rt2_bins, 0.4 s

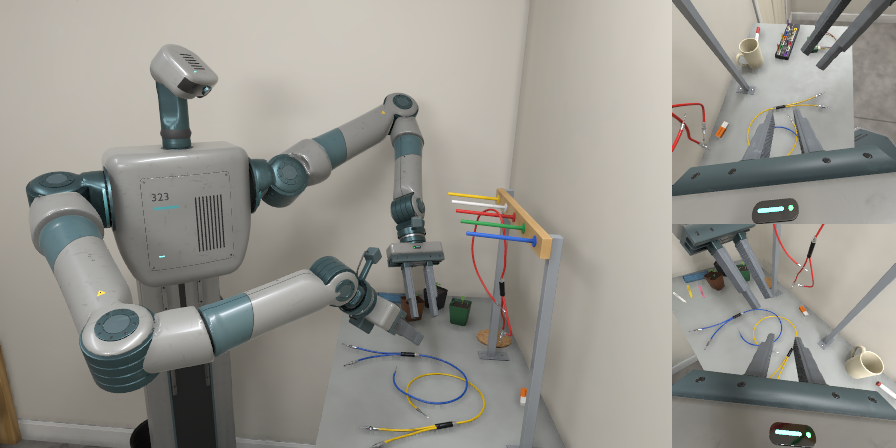R 460 355 1046, -12 75 -65, 99 16 1, 36. L 376 464 1029, 59 -20 -78, -31 -95 1, 36. Camera 1165 -196 1554, -84 45 -29, 48 88 0

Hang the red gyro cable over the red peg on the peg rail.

0 122 112 128 128 128 128 183 122 124 123 128 134 122 183
